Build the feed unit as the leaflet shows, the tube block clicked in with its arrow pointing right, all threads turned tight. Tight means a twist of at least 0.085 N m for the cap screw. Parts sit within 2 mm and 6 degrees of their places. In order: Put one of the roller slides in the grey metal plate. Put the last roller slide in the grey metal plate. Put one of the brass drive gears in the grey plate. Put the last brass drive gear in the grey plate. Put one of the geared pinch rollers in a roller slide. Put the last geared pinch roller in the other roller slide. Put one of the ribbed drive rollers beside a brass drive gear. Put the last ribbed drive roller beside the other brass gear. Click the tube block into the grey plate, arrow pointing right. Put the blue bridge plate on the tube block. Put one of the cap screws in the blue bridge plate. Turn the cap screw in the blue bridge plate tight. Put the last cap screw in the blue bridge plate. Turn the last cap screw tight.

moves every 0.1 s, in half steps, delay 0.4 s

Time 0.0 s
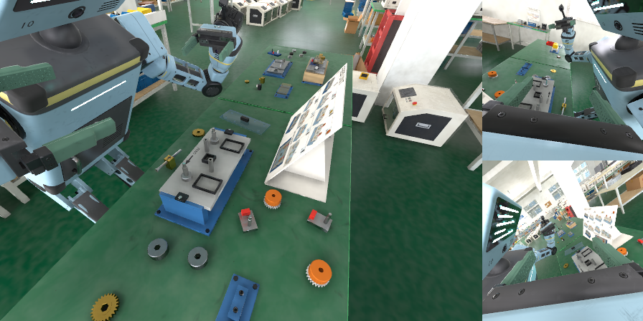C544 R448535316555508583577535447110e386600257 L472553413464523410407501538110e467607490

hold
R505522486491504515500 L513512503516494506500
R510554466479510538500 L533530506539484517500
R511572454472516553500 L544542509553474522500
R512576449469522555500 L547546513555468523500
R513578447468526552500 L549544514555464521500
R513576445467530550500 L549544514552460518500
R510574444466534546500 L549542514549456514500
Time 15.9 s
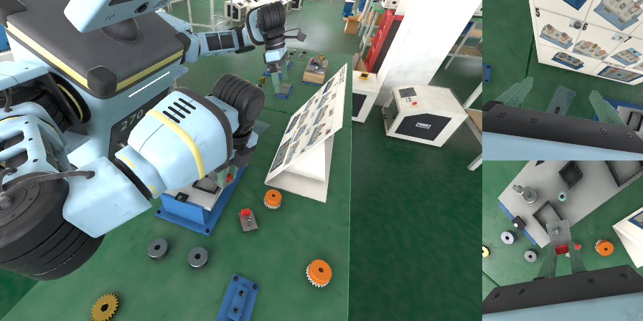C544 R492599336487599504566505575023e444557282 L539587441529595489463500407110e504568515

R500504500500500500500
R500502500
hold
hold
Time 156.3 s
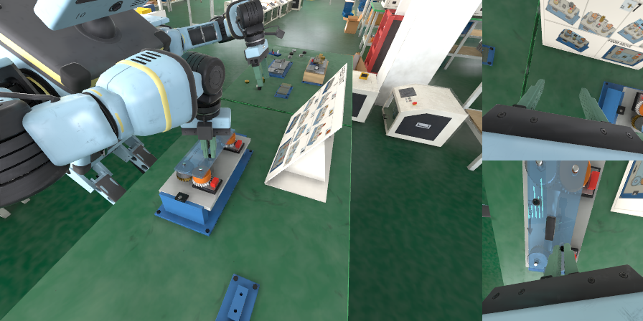C544 R482597354500600500599500489007e434540296 L523587448529595489463500407068e485560524

R502502501500614500500e496478507
R502502501499614498500
R502502501499614498500
R502502501500616500500e495472512
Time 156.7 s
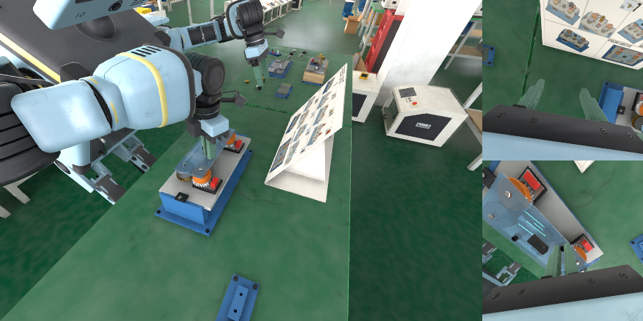C544 R482596354499600500555501417007e433535297 L523587448529595489463500407068e485560524

R502502501500614500500
R502502499500614500500
R502502499500614500500
R502502499498614501500e497470519
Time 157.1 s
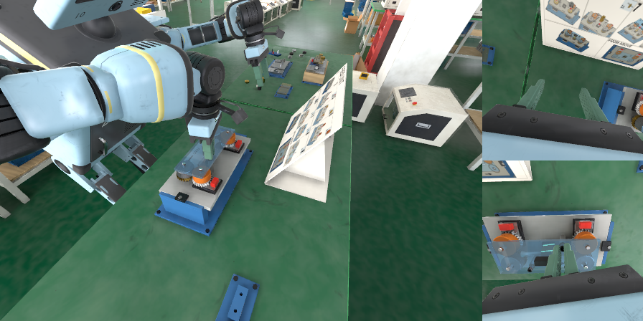C544 R482596354500600500471500404007e432531298 L523587448529595489463500407068e485560524

R502502499498606501500
R502502499500566500500
R502502499500522500500
hold
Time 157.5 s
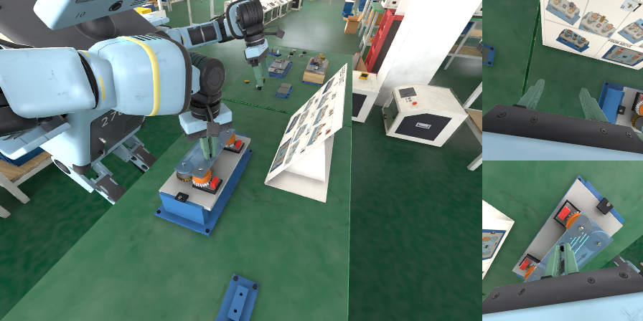C544 R482596355500600501408500460007e430525300 L523587448529595489463500407068e485560524

hold
R502502499500500500510
hold
R502502499500498500500
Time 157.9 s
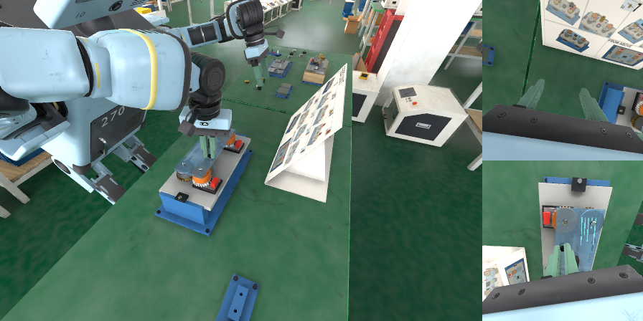C544 R482596355500600500401500511008e430521303 L523587448529595489463500407068e485560524

R500500500
R498498501500492500500
R500500500500452500500
R500500500500408500500
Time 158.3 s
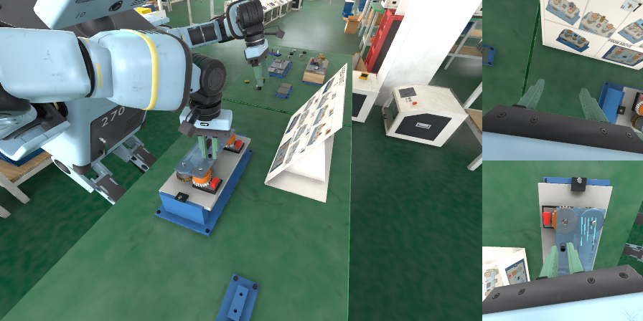C544 R482597355500600500401500511018e430521303 L523587448529595489463500407068e485560524

R500500500502390499500e505524486
R500500500502384499500
R498502501500384500500
R500502500499386498500
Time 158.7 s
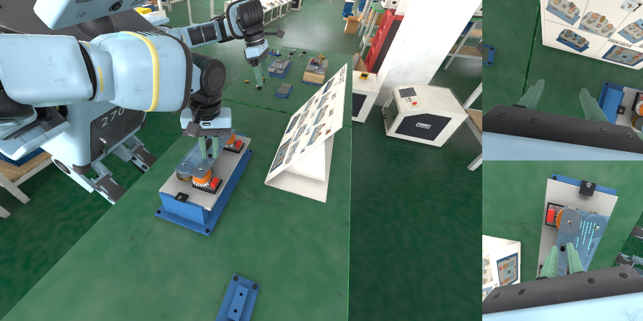C544 R482597355500600500401500486018e430523302 L523587448529595488463500407068e485560524

R500500500499386498500e504522491
R500500500500386500500
R500500500500386500500e504522493
R500500500500386500500
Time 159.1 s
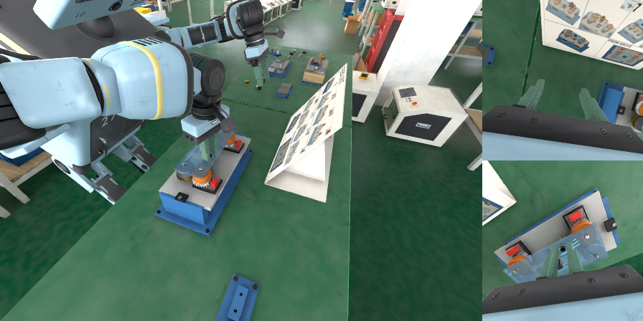C544 R482597355500600500448500415018e431529299 L523587448529595489463500407068e485560524

R500500500500384500500e502518493
R500500500500384500500
R500500500500388500500
R500500500500386500500e503518495
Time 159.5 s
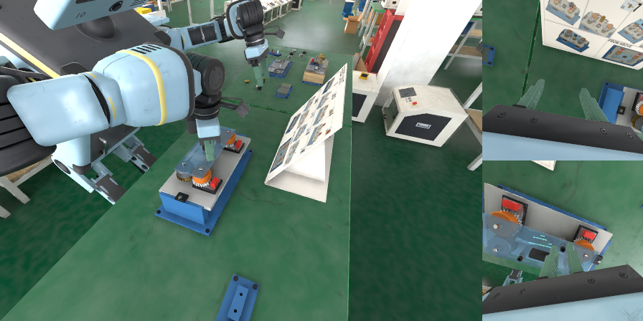C544 R482597355500600500531500405018e432534297 L523587448529595489463500407068e485560524

R500500500500384500500
R500500500500384500500
R500500500500388500500e503516497
R500500500500386500500
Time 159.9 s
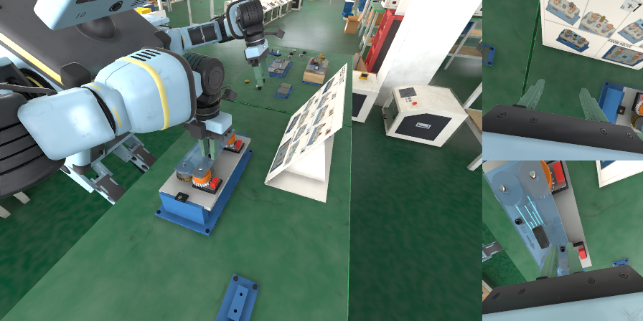C544 R482597354500600500593500463018e433538296 L523587448529595488463500407068e485560524

R500500500500386500500
R500502500500386500500e501512498
R500500500500386500500
R500498500500386500500
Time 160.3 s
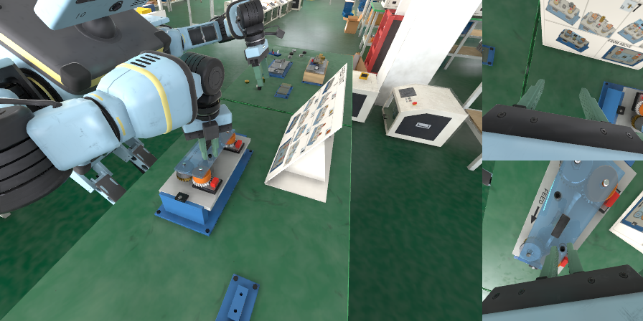C544 R482597354500600500588500547018e434542295 L523586448529595488463500407068e485560524

R500500500500386500500e504514501
R500502500500394500500
R502500501499434498500
R500500500499476498482
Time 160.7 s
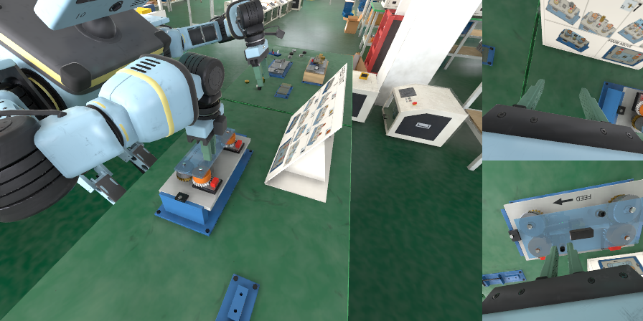C544 R482597354500600501520499598018e435546294 L523587448529595489463500407068e485560524

hold
R500500500
hold
R500500500501510502500
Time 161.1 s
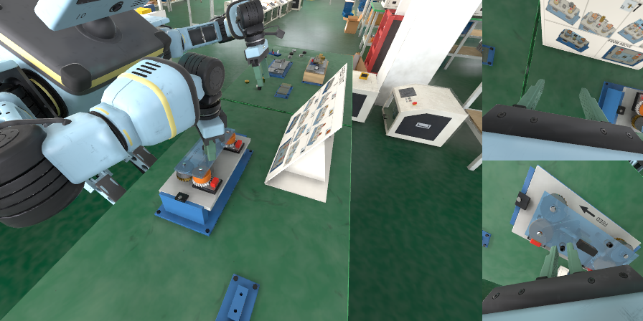C544 R482597354500600501459499591018e435549294 L523587448529595488463500407068e485560524

R500500500501550502500
R500500500500592500500e499486502
R500500500500610500500
R500500500500612500500e496482501
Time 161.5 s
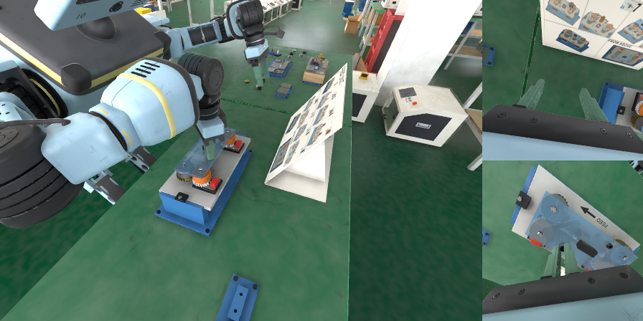C544 R482597354500600501460499592008e435549294 L523587448529595489463500407068e485560524

R500500500500614500500
R501500502501614502500
R501500502501616502500e497480503
R501500502500614500500
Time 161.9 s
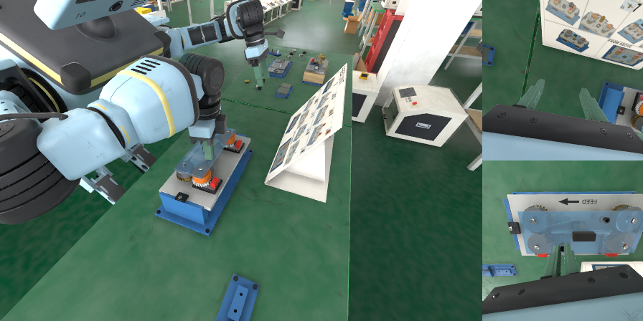C544 R482597354500600501527499596008e435547294 L523587448529595489463500407068e485560524

R501500502500612500500
R501500502500614500500e497484503
R501500502500616500500
R501500502500614500500e497482505
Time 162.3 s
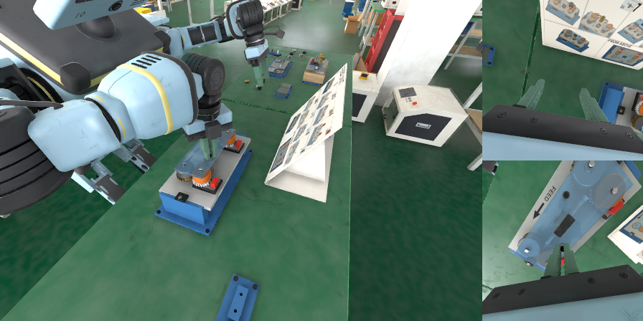C544 R482597354500600500591500541008e434543295 L523587448529595489463500407068e485560524

R501500502500614500500
R501500502500612500500e495478505
R501500502500614500500
R501500502500614500500
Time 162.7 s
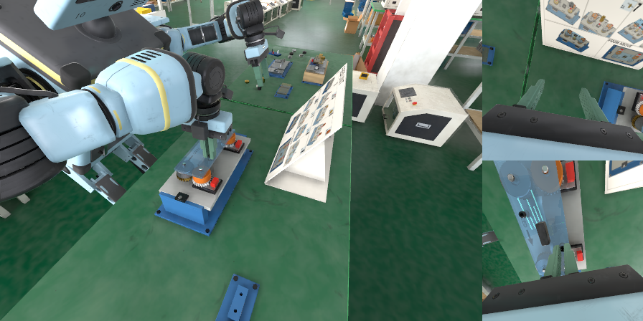C544 R482597354500600500590500457008e433539296 L523587448529595489463500407068e485560524

R501500502500614500500e496476509
R502500501500614500500
R502500499500616500500
R502500499500614500500e495472512
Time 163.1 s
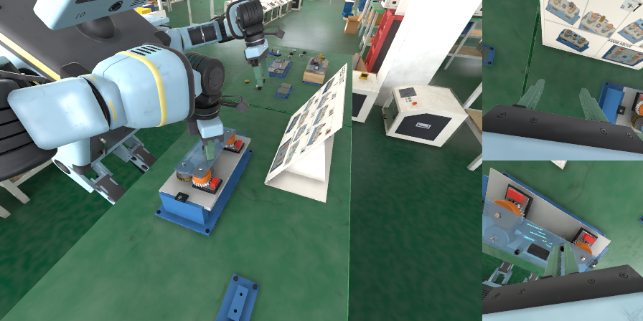C544 R482597354500600500526500403008e433535297 L523587448529595489463500407068e485560524

R500500500498614501500
R500500500498616501500
R500500500500614500500
R500500500500606500500e494472516
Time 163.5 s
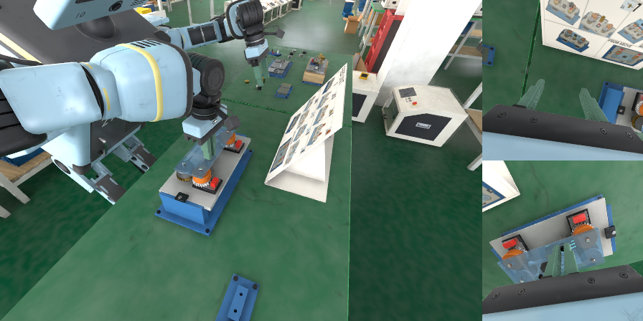C544 R482597354500600501442501418008e431530298 L523587448529595489463500407068e485560524

R500500500500566500500
hold
hold
hold
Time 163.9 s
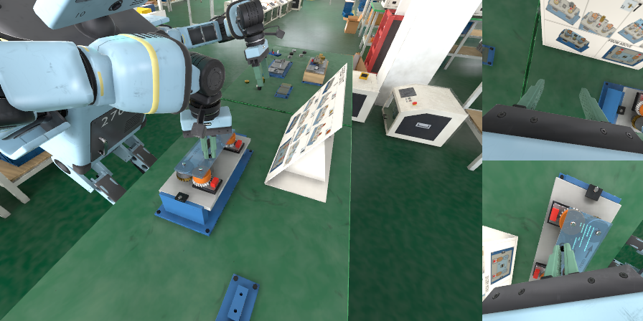C544 R482597355500600501400500491008e430524301 L523587448529595489463500407068e485560524

R500500500500500500510
hold
hold
hold
R500500500500474500500
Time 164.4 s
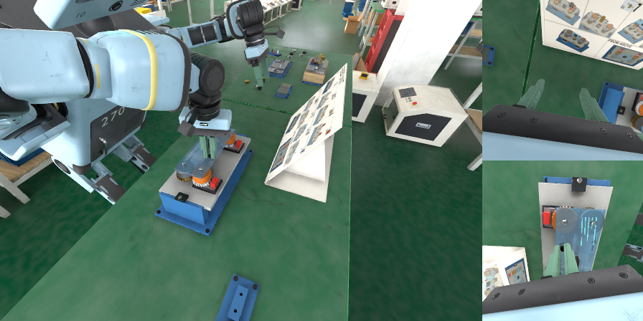C544 R482597355500600501401500510008e430521303 L523587448529595489463500407068e485560524

R500500500500428500500
R500500500500396500500
R500502500500388500500e508526490
R500502500500386500500
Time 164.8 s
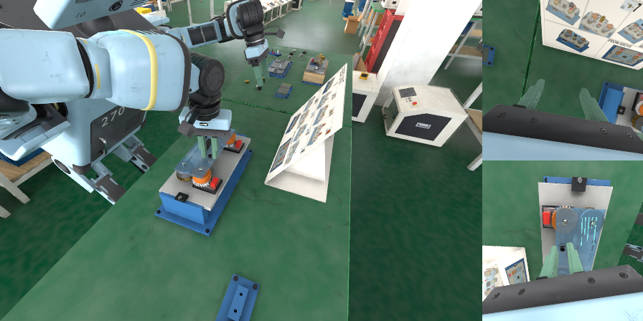C544 R482597355500600501401500511018e430521302 L523587448529595489463500407068e485560524

R500500500500384500500
R500500500500384500500e506524490
R500502500500386500500
R500502500500386500500
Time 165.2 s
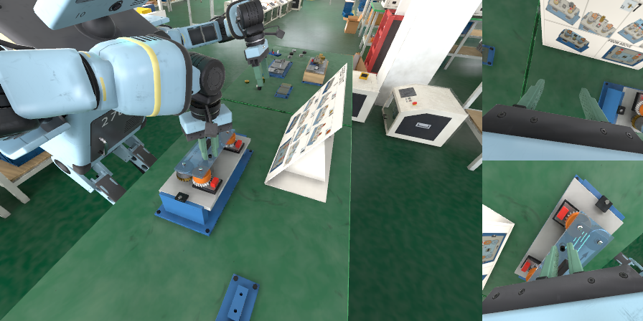C544 R482597355500600500416500446018e431527300 L523587448529595489463500407068e485560524

R500502500500384500500e502520491
R500500500502386499500
R500498500502386499500
R500500500500388500500e503516495
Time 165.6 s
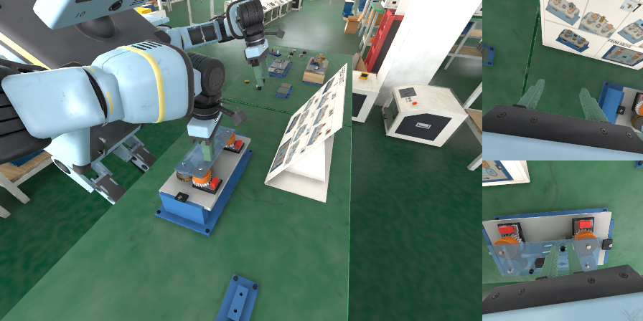C544 R482597354500600500488500401018e432532298 L523587448529595488463500407068e485560524

R500500500500386500500
R501500502500386500500
R500500500500386500500e503516497
R500500500500386500500
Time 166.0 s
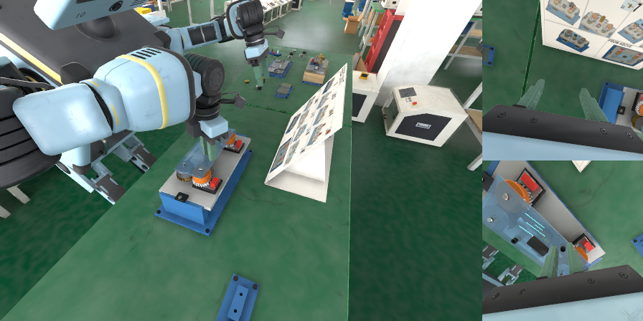C544 R482597354500600501569501428018e433537296 L523587448529595489463500407068e485560524

R500500500500386500500
R500500500500386500500e501514496
R502500499500384500500
R500500500500386500500
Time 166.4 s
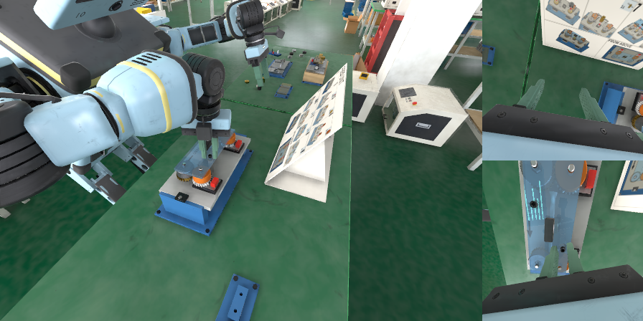C544 R482597354500600500600500506018e434541295 L523587448529595489463500407068e485560524

R500500500500384500500e501512498
R500500500500386500500
R500500500500386500500
R500500500500410500500
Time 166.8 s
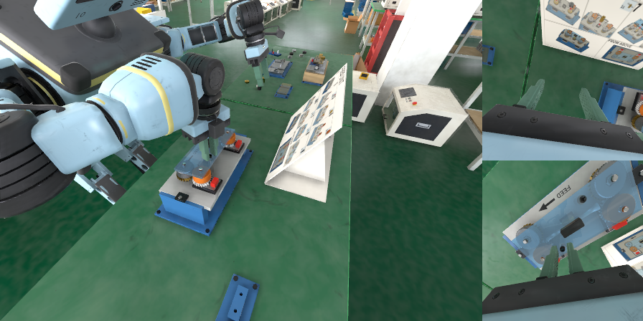C544 R482597354500600500560500580018e435544295 L523587448529595489463500407068e485560524

R500500500500458500500
R500500500500490500482
hold
hold
